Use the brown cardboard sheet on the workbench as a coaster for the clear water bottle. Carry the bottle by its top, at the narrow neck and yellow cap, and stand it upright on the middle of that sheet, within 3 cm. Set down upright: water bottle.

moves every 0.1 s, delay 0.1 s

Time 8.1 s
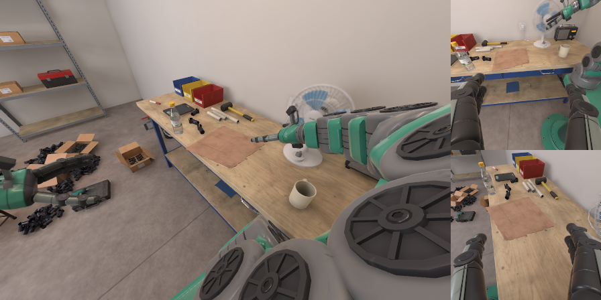C542 R541585365467555577590495543126t500425646i512574647m488574647e539521259 L407581310572539558560508420126t500575645i512426647m488426647e375536211

hold
Re503502497
Re509505494
Re512507492
Re512508491
Re512508492
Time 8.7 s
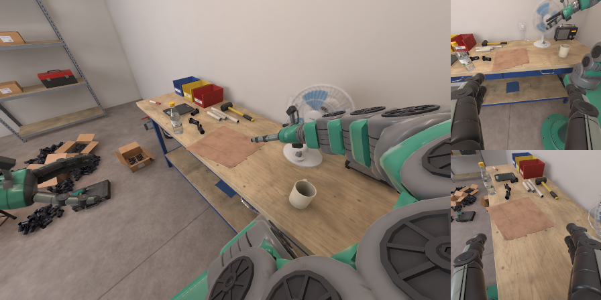C542 R541585365467555576590495543126t500425646i512574647m488574647e543524256 L407581310572539558560508420126t500575645i512426647m488426647e375536211

R498500500t500503500i500498500m500498500e511508493
R494499504t500508500i500492500m500492500
R487497509t500512500i500488500m500488500
R481497513499500499500t500511500i500489500m500489500
R476496516498500499500t500509499i500489499m500489499
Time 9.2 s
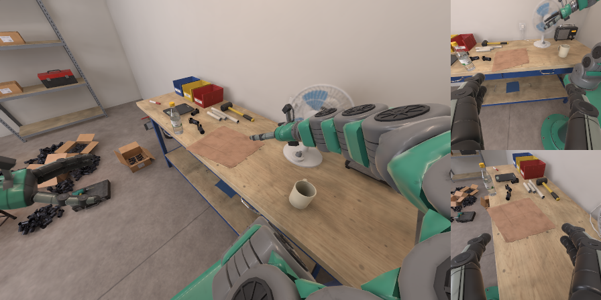C542 R537584367467555576590495543112t500435646i512564647m488564647e546525256 L407581310572539558560508420126t500575645i512426647m488426647e375536211

R474496517t500506500i500489500m500489500
R475495517499500500500t500505500i500489500m500489500
R475496517498500500500t500505500i500495500m500495500
R475496517498500499500t500507500i500496500m500496500
R475495518499500499500t500508500i500497500m500497500e493491519
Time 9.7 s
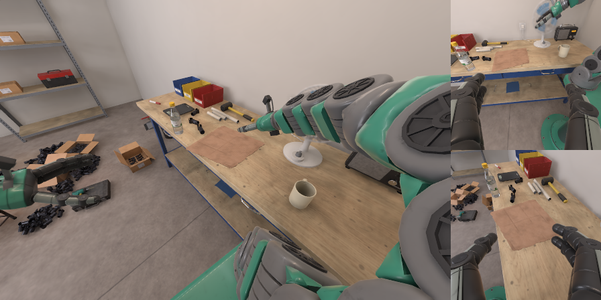C542 R523582376466559573590496544089t500444646i512551647m488551647e543519265 L407581310572539558560508420126t500575645i512426647m488426647e375536211

R473495519499500499500t500504501i500493500m500493500
R471496519498499499500t500498500i500499500m500499500
R469495520498499499500t500501500i500499500m500499500
R464493525497500499500t500511499i500493500m500493500
R459493529497500499500t500502500i500501500m500501500
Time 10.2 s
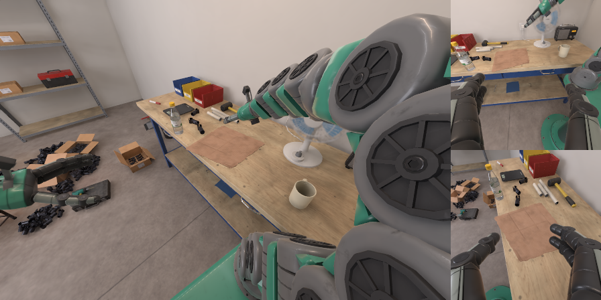C542 R508579387467563570589496545081t500449646i512547647m488547647e535513278 L407581310572539558560508420126t500575645i512426647m488426647e375536211

R455495531496499498500t500500499
R454493532496499499500t500496500
R454494533496499499500
R454493532496498499500
R455495534496498499500
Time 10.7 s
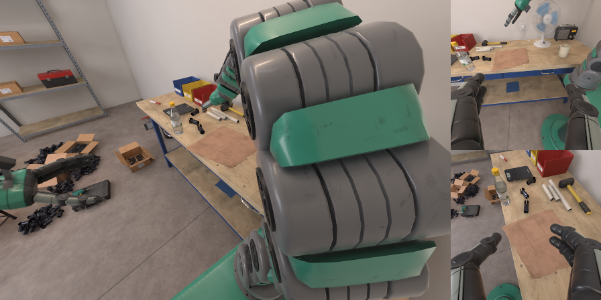C542 R483576404469571563588497547079t500451646i512548647m488548647e512510297 L407581310572539558560508420126t500575645i512426647m488426647e375536211

R455495533496498499500
R456495534496499500500
R456496534496499500500
R457496535497499500500
R458498535497499500500
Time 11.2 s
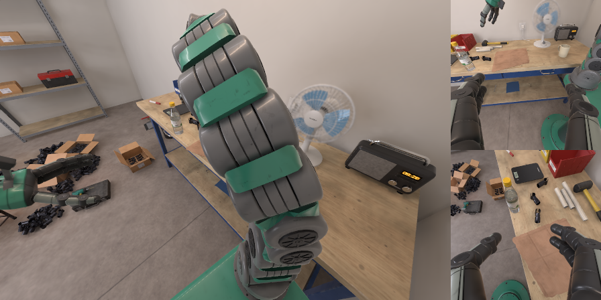C542 R458574421471578555587498549080t500451646i512548647m488548647e491514318 L407581310571539558560508420126t500575645i512426647m488426647e375536211

R462499532497499500500
R467499530498499501500
R471501528499499501500
R474501526499499502500
R477504524499499501500
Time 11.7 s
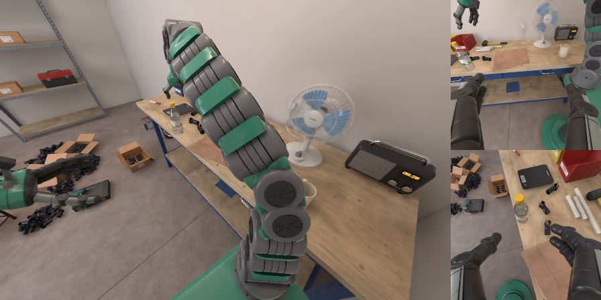C542 R436575437472582550586499551080t500451646i512548647m488548647e482524346 L407581310572539558560508420126t500575645i512426647m488426647e375536211

R479504524
R481507524
R485509522500500502500
R493509516e499512519
R499506510e499503507
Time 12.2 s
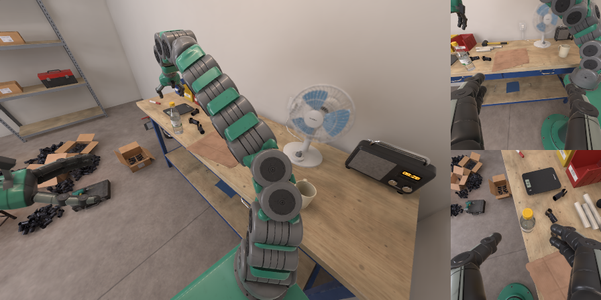C542 R425578446471582549586500551080t500451646i512548647m488548647e482534361 L407581310572539558560508420126t500575645i512426647m488426647e375536211

R501503505
hold
R502500501
hold
hold
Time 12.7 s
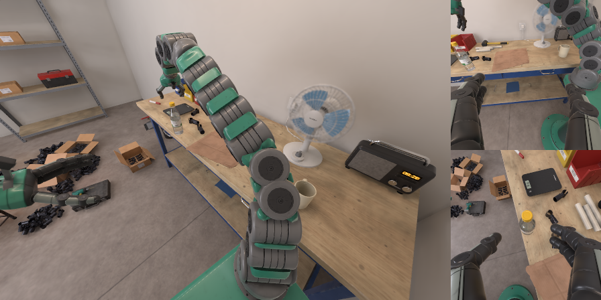C542 R425580448471582549586500551080t500451646i512548647m488548647e481535363 L407581310572539558560508420126t500575645i512426647m488426647e375536211

hold
hold
R501500501
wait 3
R499505503t500506500i500495500m500495500
R497512507t500512500i500490500m500490500
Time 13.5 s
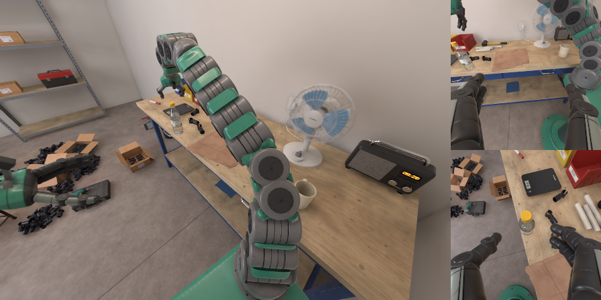C542 R425580449471582549586500551080t500451646i512548647m488548647e481536364 L407581310572539558560508420126t500575645i512426647m488426647e375536211

R493521513t500512500i500488500m500488500
R491528518t500509500i500490500m500490500
R490532519i500495500m500495500
R489532519t500504499i500497499m500497499
R490526516t500512497i500491498m500491498
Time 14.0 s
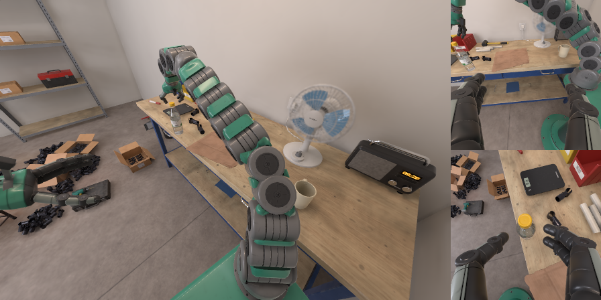C542 R422592456471582549586500551055t500464646i512536647m488536647e479545371 L407581310572539558560508420126t500575645i512426647m488426647e375536211

R492521513t500500499i500499500m500499500
R495515509t500498501e498515510
R497509505
Rt500497501
R500501501
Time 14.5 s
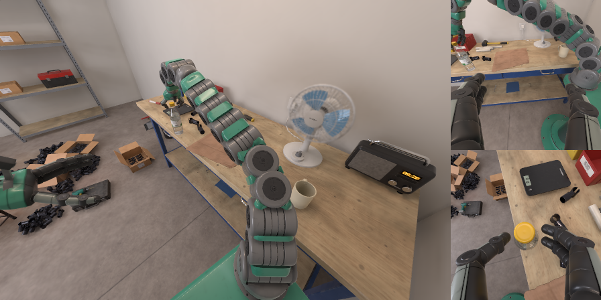C542 R418602462471582549586500551051t500465645i512534647m488534647e477554378 L407581310572539558560508420126t500575645i512426647m488426647e375536211

hold
hold
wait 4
R499500500
hold
hold
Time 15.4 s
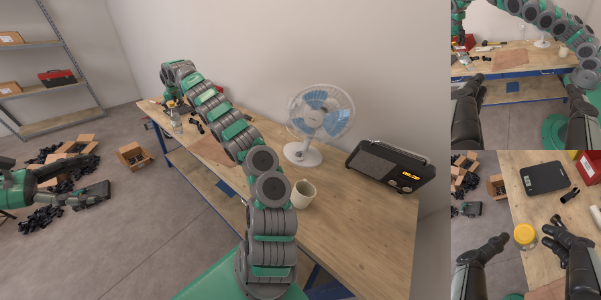C542 R418602462471582549586500551052t500464646i512534647m488534647e477554378 L407581310572539558560508420126t500575645i512426647m488426647e375536211

hold
Rt500505500i500495500m500495500
hold
Rt500505500i500495500m500495500
Rt500505500i500495500m500495500
Rt500506500i500495500m500495500
Ri500495500m500495500
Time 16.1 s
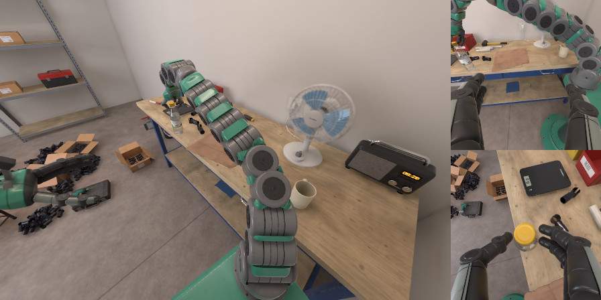C542 R418602462471582549586500551040t500471646i512528647m488528647e477554378 L407581310572539558560508420126t500575645i512426647m488426647e375536211

Rt500506500i500495500m500495500
Rt500506500i500495500m500495500
Rt500506500i500495500m500495500
Rt500506500i500495500m500495500
Rt500501500i500495500m500495500
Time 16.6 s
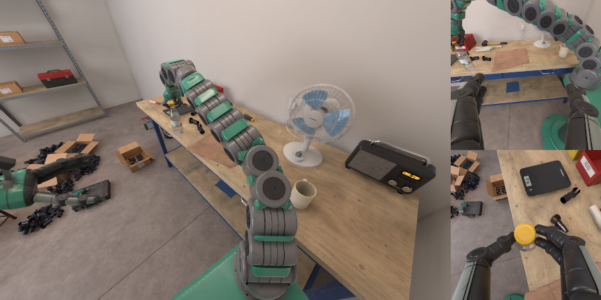C542 R418602462471582549586500551025t500479646i512521647m488521647e477554378 L407581310572539558560508420126t500575645i512426647m488426647e375536211

Ri500495500m500495500
Ri500500499m500495500
Rm500495500
Rt500504499i500497499m500498499
Rt500509497i500492498m500496498
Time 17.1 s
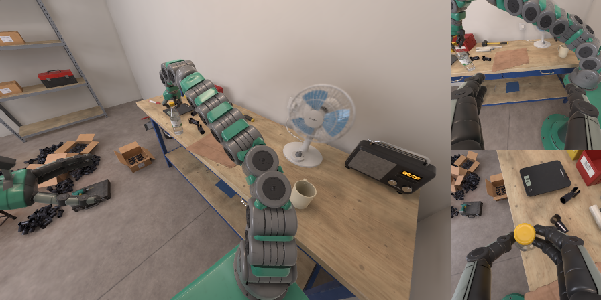C542 R418602462471582549586500551022t500478646i512520646m488516647e477554378 L407581310572539558560508420126t500575645i512426647m488426647e375536211

Rt500513495i500489497m500492496
Rt500511496i500491498m500493497
hold
Rm500493498
hold
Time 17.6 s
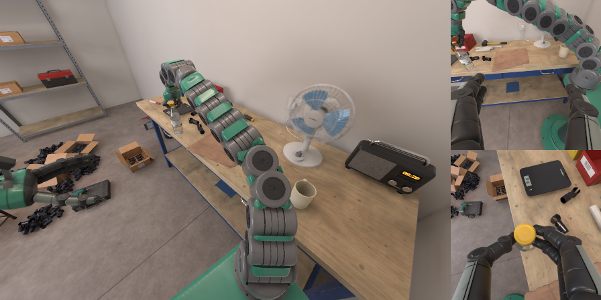C542 R418602462471582549586500551019t500480645i512517647m488516646e477554378 L407581310572539558560508420126t500575645i512426647m488426647e375536211

Rm500492497
Rt500511496
R500497499i500491497
R501493500
R501485500t500512496m500491497
R501476499t500513495i500490496m500490497
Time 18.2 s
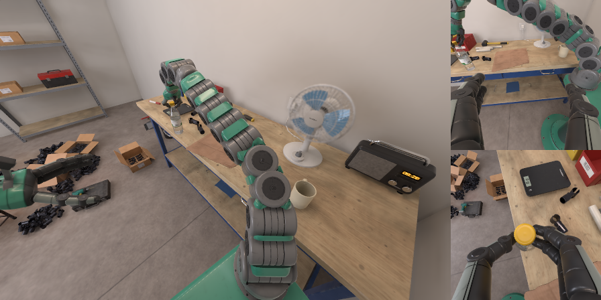C542 R418600462471582549586500551019t500480645i512517647m488516646e477554379 L407581310572539558560508420126t500575645i512426647m488426647e375536211

R507468496500501500500e504491501
R519462492500502500500e511482495
R526464489500503500500e516473486
R529478487499503499500e516468477
R531487486499504499500e514470473
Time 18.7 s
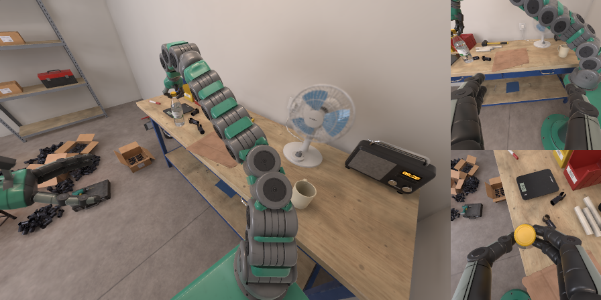C542 R426585458472582550588500548018t500480645i512517646m488515647e481546376 L407581310572539558560508420126t500575645i512426647m488426647e375536211

R532492486499504500500e513475472
R533495486499504500500
R533498486499505499500
R537497484499506499500
R543498480499507499500
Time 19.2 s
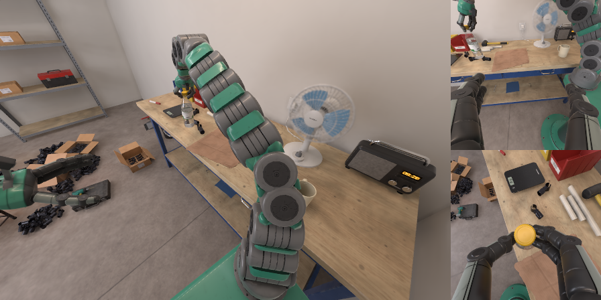C542 R444582451476583551591501541018t500480645i512517646m488516647e487532360 L407581310572539558560508420126t500575645i512426647m488426647e375536211

R547497479499507499500
R549499478498508498500
R550498478498508498500
R550498478498508498500
R550503478498507498500
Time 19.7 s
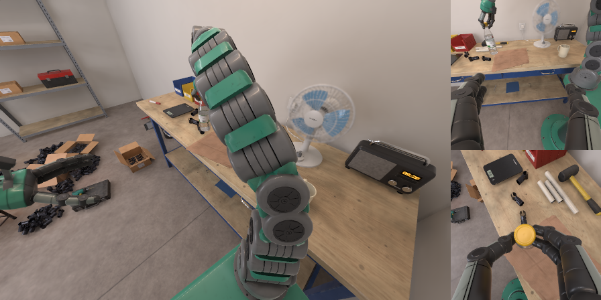C542 R470582440484584552596501529018t500480645i512517646m488515647e492521342 L407581310572539558560508420126t500575645i512426647m488426647e375536211

R549504478498506498500
R546510480498506498500
R541518483e510500487
R532522487499503499500e508503492
R521526492
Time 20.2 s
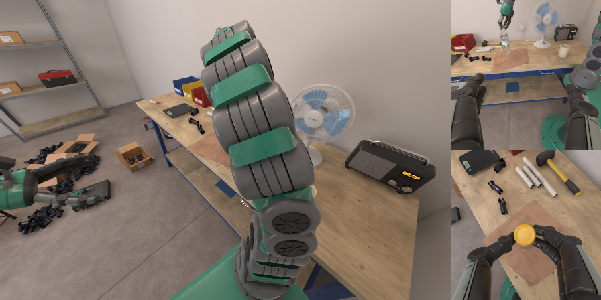C542 R495588429489585552598501519018t500480645i512517646m488515647e500517331 L407581310572539558560508420126t500575645i512426647m488426647e375536211

R510523496
R504518498
R500510499
hold
R500501500
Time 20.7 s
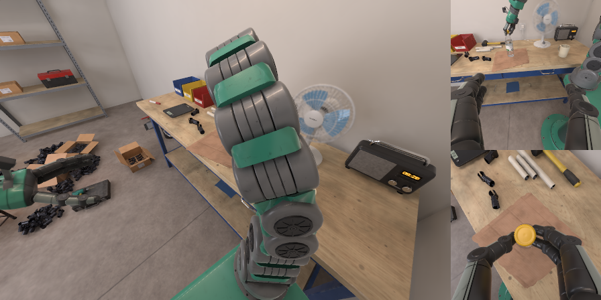C542 R499598427490585551598500518018t500480645i512517646m488515647e502519331 L407581310572539558560508420126t500575645i512426647m488426647e375536211

hold
hold
R500500499
R500502499
R500504500
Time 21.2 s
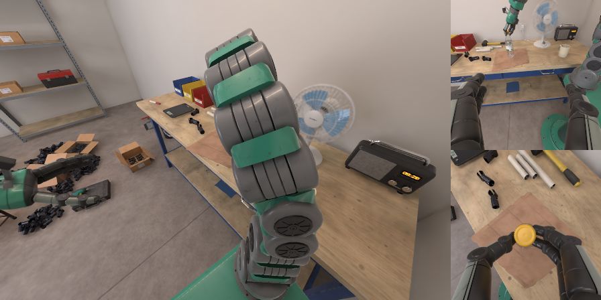C542 R499598427490585551598500518018t500480645i512517646m488516647e502519332 L407581310572539558560508420126t500575645i512426647m488426647e375536211

R500505500
R500504499
R500503499
R500502500
R500502500
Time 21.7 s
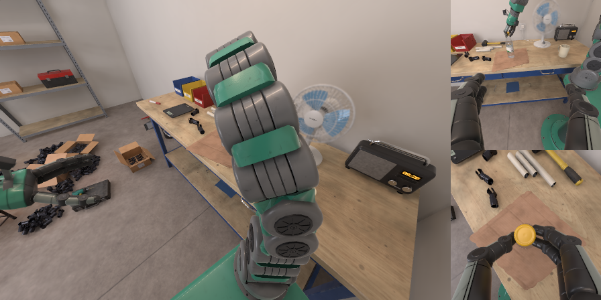C542 R499601428490585551598500518018t500480645i512517646m488516647e502520332 L407581310572539558560508420126t500575645i512426647m488426647e375536211

R500502500
R500503500i500491497m500489495
R500499500
hold
hold
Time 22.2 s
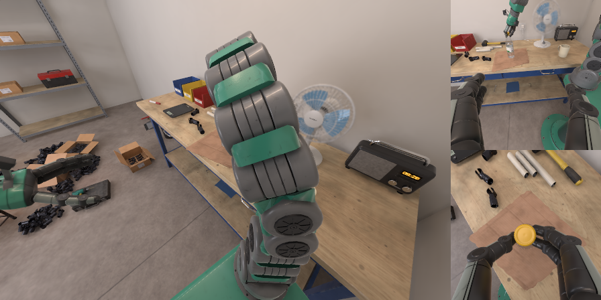C542 R499601428491585551598500518018t500480645i512517646m488516646e502520332 L407581310572539558560508420126t500575645i512426647m488426647e375536211

hold
hold
hold
R500500500t500507498i500495499m500495498
Rt500501500i500499500m500499500
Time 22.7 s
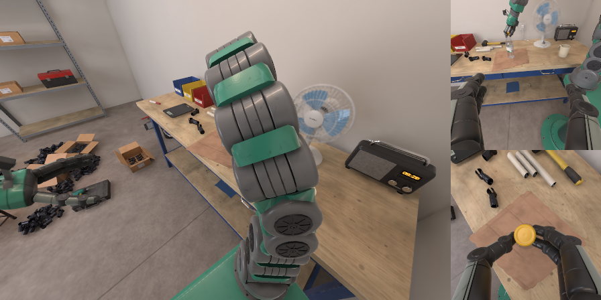C542 R499601428491585551598500518018t500480645i512517646m488516646e502520332 L407581310572539558560508420126t500575645i512426647m488426647e375536211

Rt500499500i500501500m500501500
Rt500498500i500502500m500502500
Rt500498500m500503500
Rt500497500i500502500m500503500
Rt500492499i500510499m500510500
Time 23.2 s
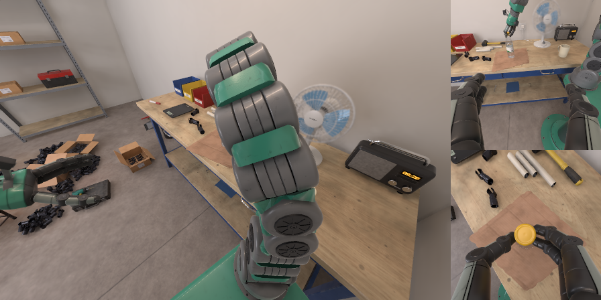C542 R499601428490585551598500518024t500478646i512520647m488518646e502520332 L407581310572539558560508420126t500575645i512426647m488426647e375536211

Rt500492500i500513499m500511500
hold
Ri500505500
Ri500500501
hold
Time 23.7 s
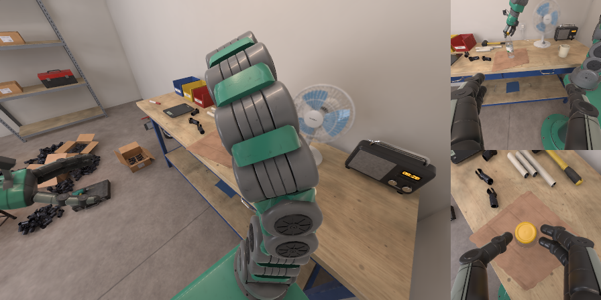C542 R499601428490585551598500518043t500470646i512531646m488529646e502520332 L407581310572539558560508420126t500575645i512426647m488426647e375536211

Ri500499500
hold
hold
R500498498t500494500i500505500m500506500
R501494496t500489500i500510500m500511500
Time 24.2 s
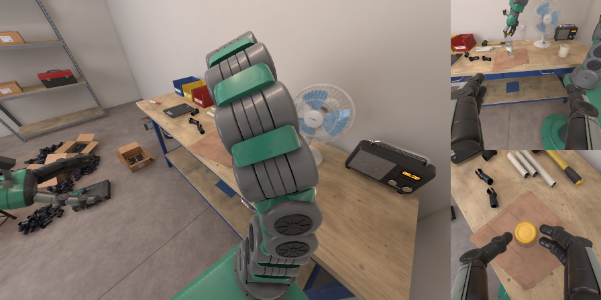C542 R499601428490585551598500518043t500469646i512530646m488529646e502520332 L407581310572539558560508420126t500575645i512426647m488426647e375536211

R501488493t500484500i500515500m500516500
R502482490t500482500i500518500m500518500
R502476487i500514500m500514500
R503470485
R504463483499500500500
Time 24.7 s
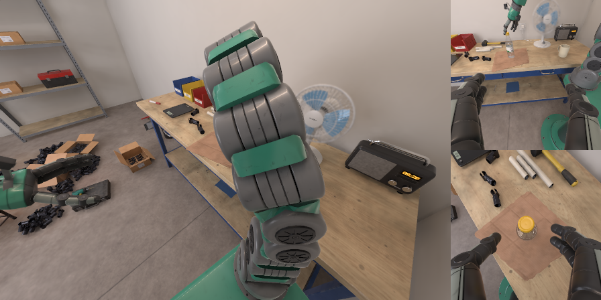C542 R500592422490585552598500518084t500449646i512550647m488550647e502517326 L407581310572539558560508420126t500575645i512426647m488426647e375536211

R504460482
R503460484498500500500
R502462485
R503469488
R502474491499499500500
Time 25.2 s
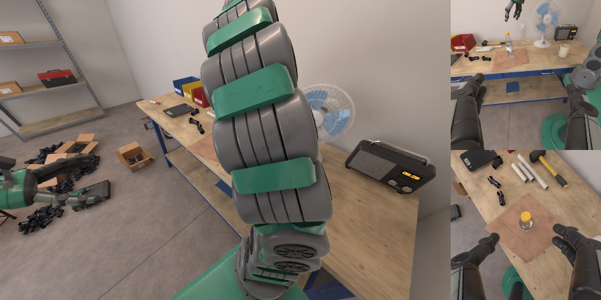C542 R502572413491586550598500518087t500447646i512552647m488552647e503509316 L407581310572539558560508420126t500575645i512426647m488426647e375536211

R501483494
R501490497
R501495499
hold
hold
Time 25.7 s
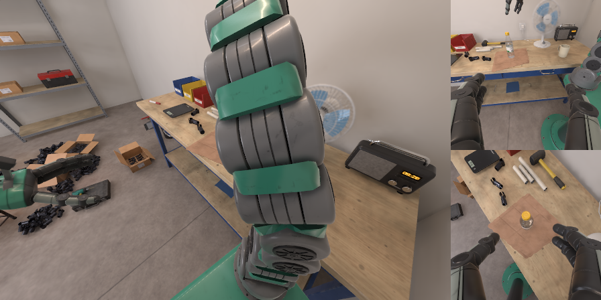C542 R502565411490587549598500519087t500447646i512552647m488552647e505506313 L407581310572539558560508420126t500575645i512426647m488426647e375536211

hold
hold
hold
hold
hold
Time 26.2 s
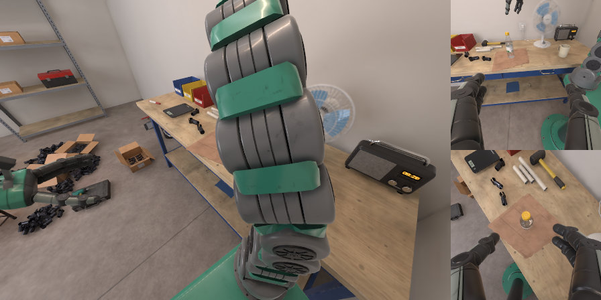C542 R502565411490587549598500519087t500447646i512552647m488552647e505506313 L407581310572539558560508420126t500575645i512426647m488426647e375536211

hold
hold
hold
hold
hold
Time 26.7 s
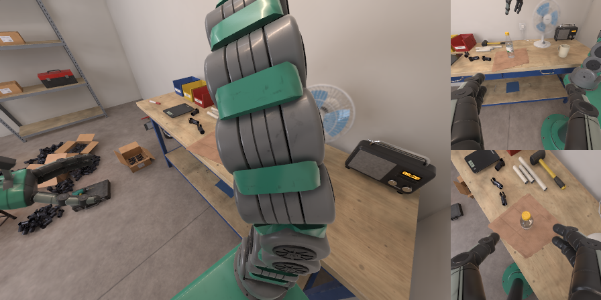C542 R502565411490587549598500519087t500447646i512552647m488552647e505506313 L407581310572539558560508420126t500575645i512426647m488426647e375536211

done
